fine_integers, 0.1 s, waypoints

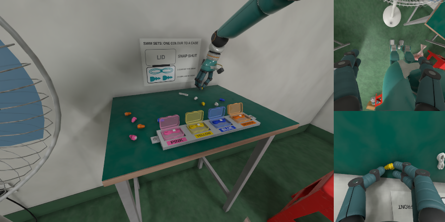R 491 -658 22, 21 3 -98, 19 98 7, 17, tips 0 -18 145, 12 17 146, -12 15 146. L 259 169 317, 0 0 -100, 0 -100 0, 126, tips 0 75 145, 12 -74 147, -12 -74 147. Base. Head -45 31. Camera 172 -64 247, 61 -61 -51, -71 -71 0
49112,-65806,2155,2928,29209,799,1704,0,-1848,14524,1152,1677,14621,-1152,1454,14580,25892,16935,31701,31413,59,-76,12610,0,7514,14545,1151,-7408,14653,-1152,-7408,14653,0,0,0,-7859,5397

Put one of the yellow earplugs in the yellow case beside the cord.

47274,-64815,2355,2949,29207,779,1431,0,-1730,14450,1152,1634,14641,-1151,1416,14560,25865,16994,31782,31409,15,16,12610,0,7516,14543,1151,-7410,14652,-1152,-7410,14652,-12,-4,0,-7798,5384
